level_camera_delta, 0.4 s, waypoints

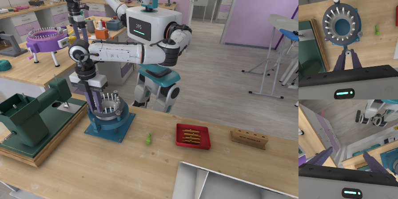R -447 382 1062, 0 100 0, 66 0 -75, 128. L -221 465 493, 0 100 0, 96 0 -28, 22. Base. Camera 685, 1 64 77, 100 -2 0

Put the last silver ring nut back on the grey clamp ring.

R500500500 L456490548500406500478 B500500500
